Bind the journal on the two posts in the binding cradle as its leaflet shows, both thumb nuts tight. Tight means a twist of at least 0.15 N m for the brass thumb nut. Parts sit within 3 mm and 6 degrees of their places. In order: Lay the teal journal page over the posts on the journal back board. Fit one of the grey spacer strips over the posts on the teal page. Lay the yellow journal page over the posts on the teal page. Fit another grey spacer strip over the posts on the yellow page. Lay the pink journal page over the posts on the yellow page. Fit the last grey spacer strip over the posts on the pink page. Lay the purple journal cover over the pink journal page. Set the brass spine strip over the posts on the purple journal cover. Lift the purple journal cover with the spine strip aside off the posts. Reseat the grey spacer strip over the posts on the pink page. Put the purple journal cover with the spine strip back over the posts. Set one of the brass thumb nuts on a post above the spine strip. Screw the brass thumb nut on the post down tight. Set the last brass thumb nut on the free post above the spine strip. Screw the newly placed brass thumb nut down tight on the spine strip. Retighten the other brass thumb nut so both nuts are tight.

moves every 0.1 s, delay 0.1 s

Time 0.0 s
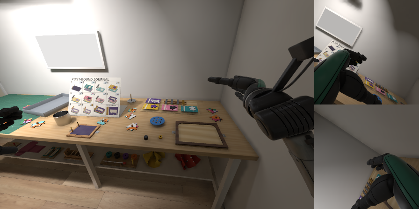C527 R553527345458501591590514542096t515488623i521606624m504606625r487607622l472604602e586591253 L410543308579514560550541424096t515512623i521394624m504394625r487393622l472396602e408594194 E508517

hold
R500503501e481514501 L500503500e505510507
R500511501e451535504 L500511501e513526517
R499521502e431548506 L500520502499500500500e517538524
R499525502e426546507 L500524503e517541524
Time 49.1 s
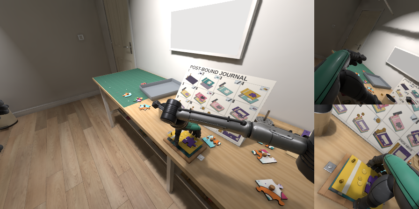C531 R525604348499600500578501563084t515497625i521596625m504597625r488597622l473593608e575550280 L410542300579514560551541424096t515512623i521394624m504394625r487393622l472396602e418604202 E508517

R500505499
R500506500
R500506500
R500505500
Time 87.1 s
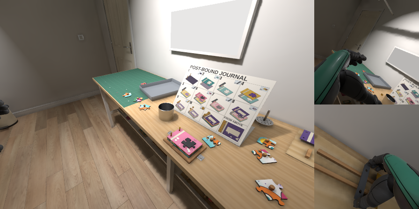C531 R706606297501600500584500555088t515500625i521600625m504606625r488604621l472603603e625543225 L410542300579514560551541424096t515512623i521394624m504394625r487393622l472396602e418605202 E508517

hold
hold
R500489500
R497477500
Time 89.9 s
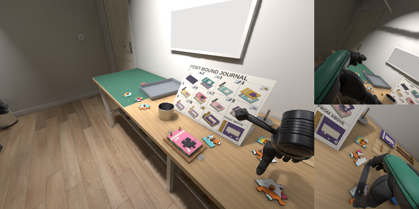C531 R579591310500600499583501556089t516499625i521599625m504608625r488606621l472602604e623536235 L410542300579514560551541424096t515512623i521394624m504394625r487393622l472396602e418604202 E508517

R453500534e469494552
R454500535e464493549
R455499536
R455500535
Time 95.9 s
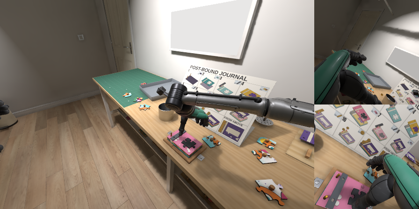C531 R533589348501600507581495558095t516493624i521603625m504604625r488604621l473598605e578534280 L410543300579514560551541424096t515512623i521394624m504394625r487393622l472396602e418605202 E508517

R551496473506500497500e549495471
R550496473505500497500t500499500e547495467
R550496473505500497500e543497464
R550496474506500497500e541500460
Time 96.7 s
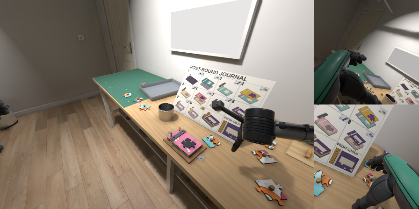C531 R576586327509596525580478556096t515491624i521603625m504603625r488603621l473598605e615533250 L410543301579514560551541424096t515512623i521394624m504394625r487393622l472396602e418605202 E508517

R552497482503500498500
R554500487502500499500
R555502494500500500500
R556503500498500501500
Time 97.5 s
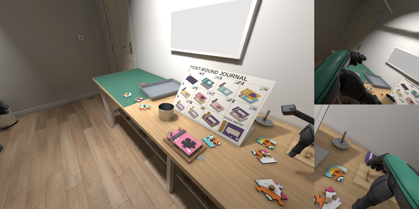C531 R622588325509597523579479557096t515491624i521603625m504603625r488603621l473598605e626539218 L410542300579514560551541424096t515512623i521394624m504394625r487393622l472396602e418605202 E508517

R552507521493500503500e498492519
R552508521493500503500e496492523
R553506521493500502500
R552508521493500502500
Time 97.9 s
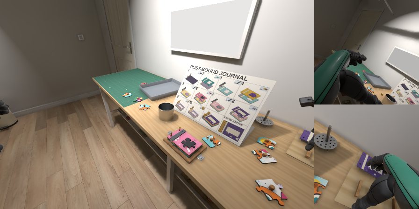C531 R644591333504599512580489559096t515491624i521603625m504603625r488603621l473598605e625537224 L409542300579514560551541424096t515512623i521394624m504394625r487393622l472396602e418604202 E508517

R551506521493500503500
R548507520493501503500
R540507516495501501500
R530508512497500500500
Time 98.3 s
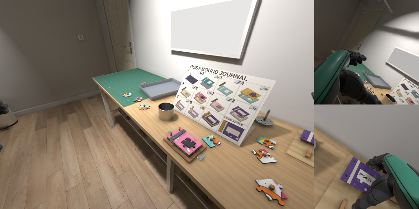C531 R664594340499600502581500559096t515491624i521603625m504603625r488603621l473598605e620537241 L410542300579514560551541424096t515512623i521394624m504394625r487393622l472396602e418604202 E508517

R520508506
R511507502
R504504501
hold
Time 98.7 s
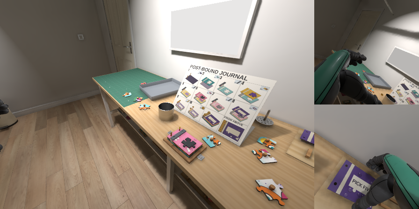C531 R672598342499600500580501559096t515491624i521603625m504603625r488603621l473598605e615540251 L410542300579514560551541424096t515512623i521394624m504394625r487393622l472396602e418604202 E508517

hold
hold
hold
hold
R500506500
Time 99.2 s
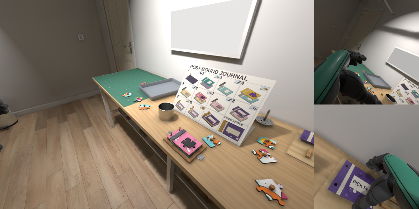C531 R672598342499600500580501559096t515491624i521603625m504603625r488603621l473598605e615540251 L410542300579514560551541424096t515512623i521394624m504394625r487393622l472396602e418604202 E508517

R500513500
R499517500
R499515500
R499512500
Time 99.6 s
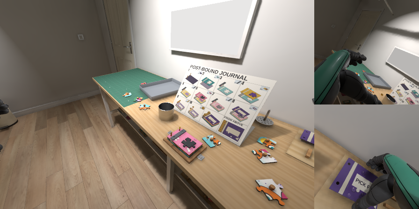C531 R672603342499600500581501559096t515491624i521603625m504603625r488603621l473598605e614542252 L410542300579514560551541424096t515512623i521394624m504394625r487393622l472396602e418604202 E508517

R500508500
R500505500
hold
hold
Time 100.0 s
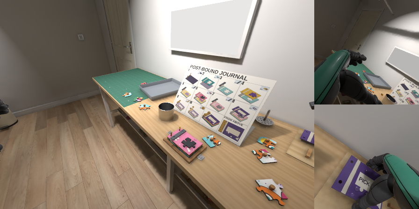C531 R672606342499600500580501559096t515491624i521603625m504603625r488603621l473598605e613544253 L410542300579514560551541424096t515512623i521394624m504394625r487393622l472396602e418604202 E508517

hold
Rt500506500i500493500m500494500r500494500l499497501
R500499500
Rt500506500i500494500m500494500r500494500
Rt500504501i500498501m500499501r500494500l499500500
Rt500514503i500494502m500497501
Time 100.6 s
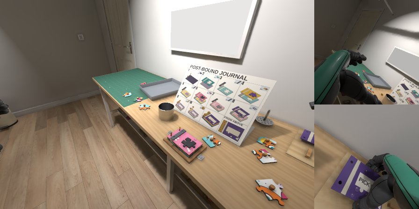C531 R672606342499600500580501559088t515495624i521597625m504598625r488597621l473592608e613544253 L410542300579514560551541424096t515512623i521394624m504394625r487393622l472396602e418604202 E508517

Rt500522503i499490502m500495501
Rt500524502i499488501m500494500r500496501l500502499
Rt499524501i500487501
Rt499524501m501494500
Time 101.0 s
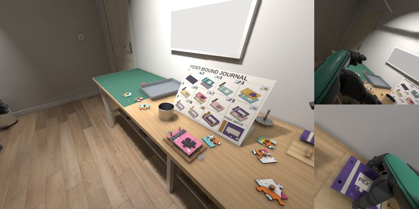C531 R672606342499600500580501559085t516497625i521596626m504597625r488596621l473591609e613544253 L410542300579514560551541424096t515512623i521394624m504394625r487393622l472396602e418604202 E508517

R500500500500500501500
hold
hold
hold
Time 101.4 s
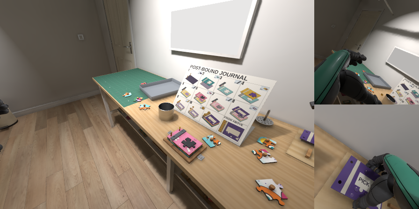C531 R672606342498600500581501559085t516497625i521596626m504597625r488596621l473590609e613544253 L410542300579514560551541424096t515512623i521394624m504394625r487393622l472396602e418604202 E508517

R500490500
R498479499
R489469496e511479482
R478468492
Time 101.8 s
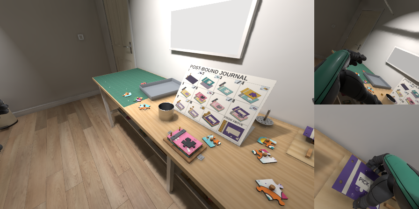C531 R671601342499600500581501559085t515497625i521597626m504597626r488594622l473590609e614542252 L410542300579514560551541424096t515512623i521394624m504394625r487393622l472396602e418604202 E508517

R464477486
R453491482
R448498481m499493500
R447499481499499501500
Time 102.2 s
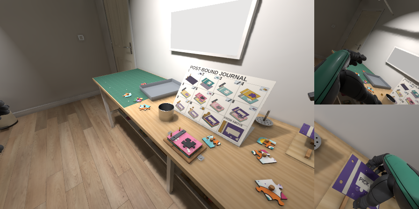C531 R655593337499600501581500559085t515497625i522597625m504598626r488593622l473590609e621536239 L410543301579514560551541424096t515512623i521394624m504394625r487393622l472396602e418605202 E508517

R447498481
R447497481
R447498481
R447498482e502498492
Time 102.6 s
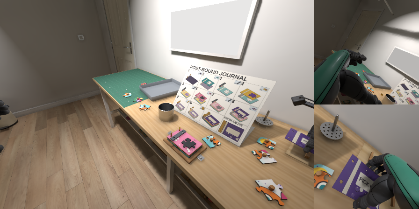C531 R634592328499600500580500560085t515497625i521597625m504598626r488593622l473590609e625536228 L410543301579514560551541424096t515512623i521394624m504394625r487393622l472396602e418605202 E508517

R447498482t502524501i499486502e501497495
R447498483e500497500
R446499485499499500500e499497505
R445498489e497496513
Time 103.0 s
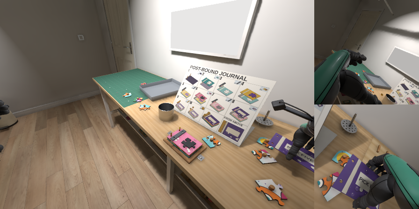C531 R612592321499600500580500560085t516498625i521597626m504598626r488593622l473591609e625536226 L410543300579514560551541424096t515512623i521394624m504394625r487393622l472396602e418605202 E508517

R445498494e494494522
R445499498e491492529
R445499504t500523501m500492500e487491536
R445499509e482490541
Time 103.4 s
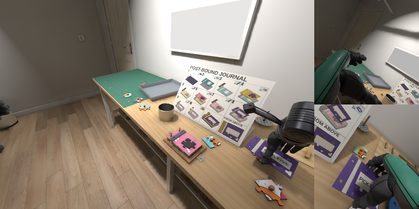C531 R589591319500600500580500560085t516498625i521597626m503598626r488593622l473591609e623534234 L410543301579514560551541424096t515512623i521394624m504394625r487393622l472396602e418605202 E508517

R447499514500499500500
R448499518
R450501521
R451500525e465495542
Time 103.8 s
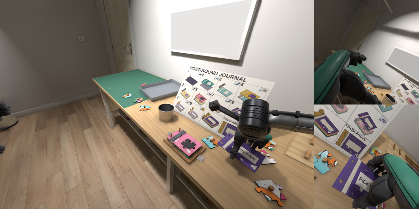C531 R567592326500600500580500560085t516498625i521597626m503598626r488593622l473591609e613531252 L409543303579514559550541424096t515512623i521394624m504394625r487393622l472396602e417605204 E508517

R451499527e462495539
R451499527t499523501e459498536
R452499526e457500532
R453500525501499500500
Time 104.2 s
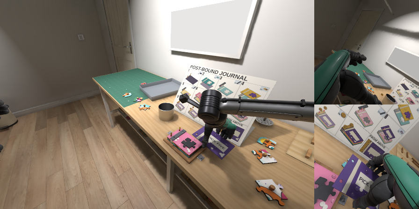C531 R546591336499600499579501561085t516498625i521597626m503598626r488593622l473591608e597529268 L410542300579514560551541424096t515512623i521394624m504394625r487393622l472396602e418604202 E508517

R455500524
R458501522
R470507516
R483514510
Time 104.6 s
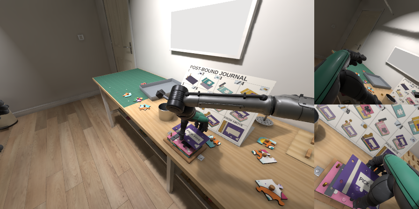C531 R527591345499600499579501562085t515498625i521597626m503598626r488593622l473591608e579531279 L410542300579514560551541424096t515512623i521394624m504394625r487393622l472396602e418604202 E508517

R494515504
R498512501e495502502
R500506500e499499500
hold
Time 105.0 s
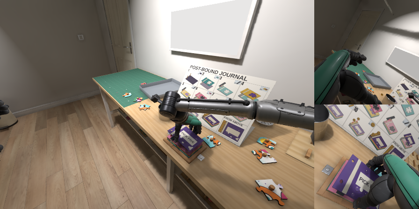C531 R524597347499600500579501562085t515498625i521597626m503598626r488593622l473592608e573534281 L410542300579514560551541424096t515512623i521394624m504394625r487393622l472396602e418604202 E508517

hold
hold
R500500500498500498500
R500499501495500497500
R499500502494499497500
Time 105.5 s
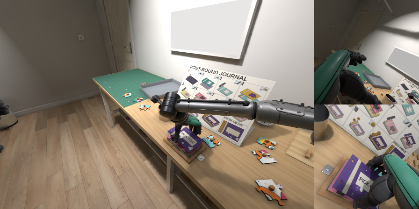C531 R525597347500600499579501562085t515498625i521597626m503598626r488593622l473592608e573534281 L410543301579514560551541424096t515512623i521394624m504394625r487393622l472396602e418605202 E508517

R499500502494499497500
R500500501495500497500
R500499500496500498500
R500499500
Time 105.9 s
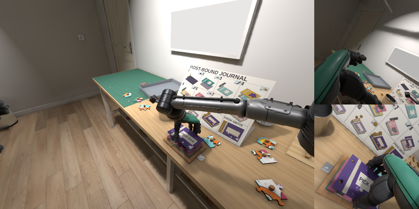C531 R525597347504599491578502562085t515498625i521597626m503598626r488593622l473592608e568534283 L410543301579514560551541424096t515512623i521394624m504394625r487393622l472396602e418605202 E508517

hold
hold
R500500500
R500501500
R500502500
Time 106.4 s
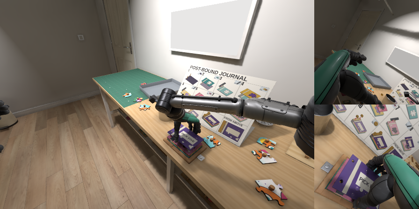C531 R525597347505599489578503562085t515498625i521597626m503598626r488593622l473592608e568534283 L410543301579514560551541424096t515512623i521394624m504394625r487393622l472396602e418605202 E508517

R500503500
R500505500
R500505500
R500505500
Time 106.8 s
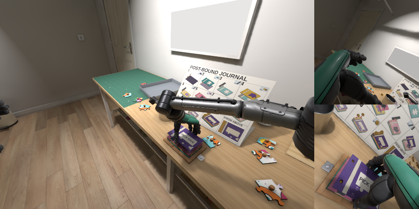C531 R525599348505599489578503562085t515498625i521597626m503598626r488593622l473592608e567535283 L410543301579514560551541424096t515512623i521394624m504394625r487393622l472396602e418605202 E508517

R500505500
R500506499
R500506499
R500506499
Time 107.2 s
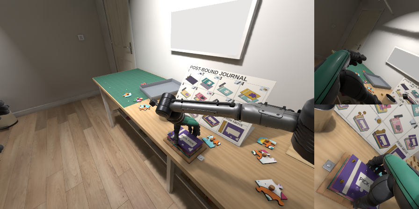C531 R525602347505599489578503562085t515498625i521597626m503598626r488593622l473592608e567536283 L410543301579514560551541424096t515512623i521394624m504394625r487393622l472396602e418605202 E508517

hold
R500499500
hold
hold
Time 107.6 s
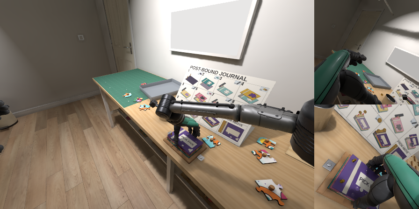C531 R525602348505599489578503562085t515498625i521597626m503598626r488592622l473592608e567537283 L410543301579514560551541424096t515512623i521394624m504394625r487393622l472396602e418605202 E508517

hold
hold
hold
Rt500517501i500488501m500494500
Rt500506501i500496501m500498500l500501500
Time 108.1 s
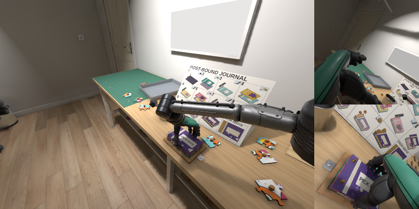C531 R525602348505599489578503562085t515498625i521597626m503598626r488592622l473592608e567537283 L410543301579514560551541424096t515512623i521394624m504394625r487393622l472396602e418605202 E508517

Rt500499500i500501500m500501500r500501500
Rt500499500i500502500m500502500r500502500
Rt500499500i500502500m500502500r500503500l500502499
Rt500499500m500502500r500504500l500503499
Rt500499500i500501500m500502500
Ri500501500
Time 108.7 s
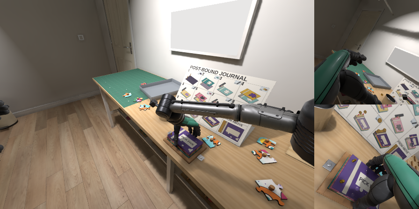C531 R525602348505599489578503562090t515495625i521600626m503600626r488595622l473594607e567537283 L410543301579514560551541424096t515512623i521394624m504394625r487393622l472396602e418605202 E508517

Rt500499500m500501500r500503500l500501499
Rt500498500i500501500r500506500l500505497
R500498500i500501500r500506500l499506497
R500489500t500498500m501501500
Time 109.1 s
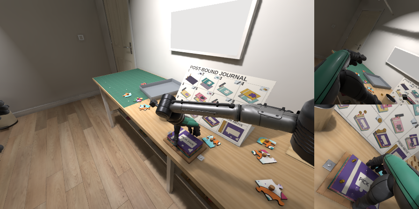C531 R525602348505599489578503562094t515493625i521602625m503602626r488601622l473596606e567537283 L410543301579514560551541424096t515512623i521394624m504394625r487393622l472396602e418605202 E508517

R502478499
R514473495502501499500
R529474490504501498500
R543483484505501497500e542485485
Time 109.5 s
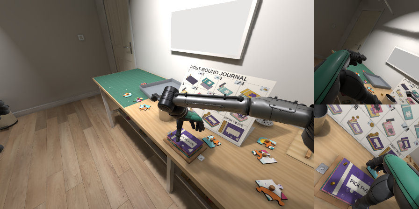C531 R528594346506599491579501562096t514492624i521602625m504602626r488603622l472600605e570534282 L410543301579514560551541424096t515512623i521394624m504394625r487393622l472396602e418605202 E508517

R551491481505500497500e547488480
R554495480505501497500e548491475
R554496480505501497500
R554496480506501497500
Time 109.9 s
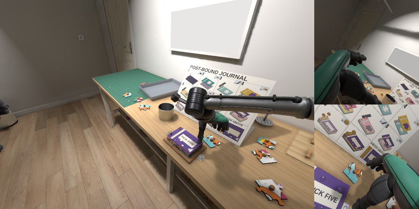C531 R549589339510599499579492561096t514491624i521602625m504602626r488603622l472600605e589528274 L410542300579514560551541424096t515512623i521394624m504394625r487393622l472396602e418605202 E508517

R554497480506500496500
R554496481506501496500e539499462
R554497481505501497500e536501459
R554496481505501497500e533502456
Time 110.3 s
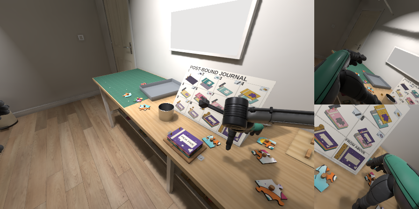C531 R573588332515598509579483559096t514491624i521602625m504602626r488603622l472600605e607528259 L410543301579514560551541424096t515512623i521394624m504394625r487393622l472396602e418605202 E508517

R554496480506501497500e529506454
R554496480506501496500e528509449
R554497480506501496500e524513447
R553497481506501497500
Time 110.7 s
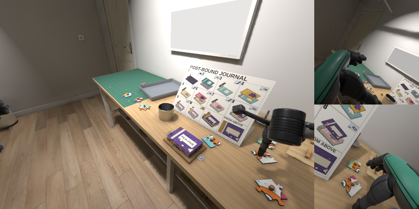C531 R596586324520597517578474556096t514491624i521602625m504602626r488603622l472600605e620531240 L410542300579514560551541424096t515512623i521394624m504394625r487393622l472396602e418605202 E508517

R553497481506501497500
R554498481505501498500
R554499481503500499500
R555500482502501500500
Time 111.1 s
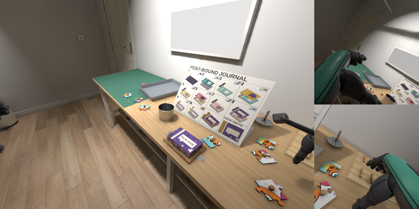C531 R619586316523594524578467553096t514491624i521602625m504602626r488603622l472600605e626538217 L410543301579514560551541424096t515512623i521394624m504394625r487393622l472396602e418605202 E508517

R555501482501501501500
R555503482499501502500e495514466
R555504482497501503500e496512474
R555506483496501505500e496509483
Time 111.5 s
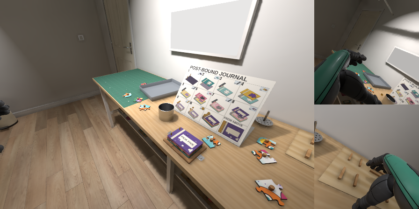C531 R642586309521595523579469553096t514491624i521602625m504602626r488603622l472600605e626544200 L410543301579514560551541424096t515512623i521394624m504394625r487393622l472396602e418605202 E508517

R555507483495501505500e497506488
R555506483494501505500
R555506482494501505500
R556506483495501506500
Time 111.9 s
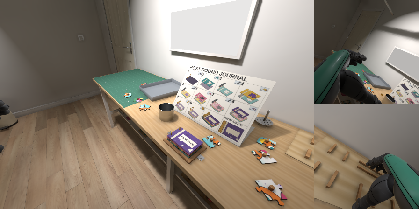C531 R665589302514598515582480554096t514491624i521602625m504602626r488603622l472600605e625546195 L410543301579514560551541424096t515512623i521394624m504394625r487393622l472396602e418605202 E508517

R556507483495501505500
R555506483494501505500
R555506482494501505500
R555507483494501505500
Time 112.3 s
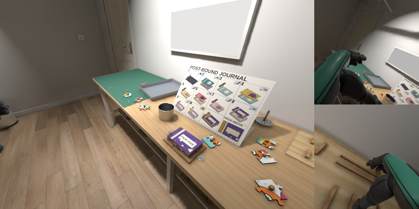C531 R688592294505600507584492554096t514491624i521602625m504602626r488603622l472600605e626544200 L410543301579514560551541424096t515512623i521394624m504394625r487393622l472396602e418605202 E508517

R553507483495501505500
R545507486496500503500
R535507489497500501500
R522507494498501500500
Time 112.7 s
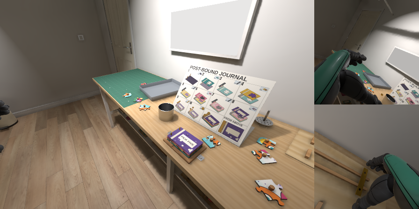C531 R708596287498600500584501554096t514491624i521602625m504602626r488603622l472600605e627539214 L410543301579514560551541424096t515512623i521394624m504394625r487393622l472396602e418605202 E508517

R512506497
R505504499
hold
hold
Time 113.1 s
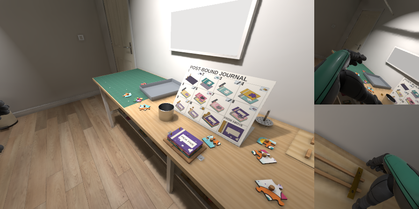C531 R713598286498600499584502554096t514491624i521602625m504602626r488603622l472600605e626540223 L410543301579514560551541424096t515512623i521394624m504394625r487393622l472396602e418605202 E508517

hold
R501507502
R502514503501499500500
R502518502
R501516501
